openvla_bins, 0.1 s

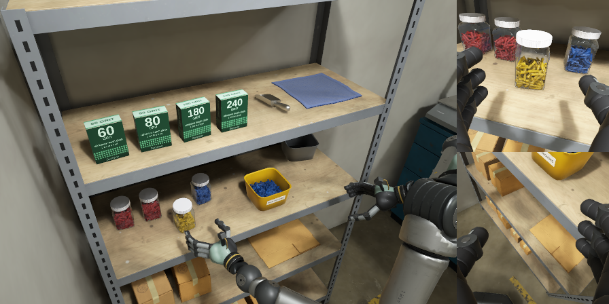R 437 183 1158, -81 27 53, 20 -72 67, 95, tips 0 -58 145, 23 55 147, 0 55 147, -23 55 147. L -82 265 1101, -61 -43 67, 80 -36 49, 100, tips 0 60 145, 23 -58 147, 0 -58 147, -23 -58 147. Camera 957, 0 -81 -58

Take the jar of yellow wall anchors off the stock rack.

132 132 134 119 142 133 193 128 128 128 128 128 128 128 128 128 128 128 128 128 128 128 128 128 128 202 128 128 128 128 128 128 128 128 128 128 128 128
